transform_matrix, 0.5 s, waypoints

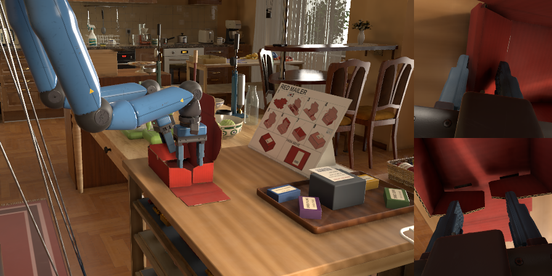R 498 -126 861, 0 0 -100, 99 -11 0, 55. L 529 99 843, 26 -21 -94, -12 -98 18, 36. Base. Camera -94 -1328 1310, 46 85 -27, 88 -47 1
right matrix: 0.115 0.993 0.004 0.498 0.993 -0.115 0.003 -0.126 0.003 0.004 -1.000 0.861; gripper: 0.055
left matrix: 0.959 -0.121 0.257 0.529 -0.067 -0.976 -0.206 0.099 0.276 0.180 -0.944 0.843; gripper: 0.036
base: 0.000 0.000 0.000

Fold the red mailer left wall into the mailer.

right matrix: 0.113 0.994 0.004 0.501 0.994 -0.113 0.000 -0.125 0.000 0.004 -1.000 0.856; gripper: 0.056
left matrix: 0.958 -0.120 0.259 0.531 -0.074 -0.981 -0.181 0.098 0.276 0.154 -0.949 0.838; gripper: 0.018
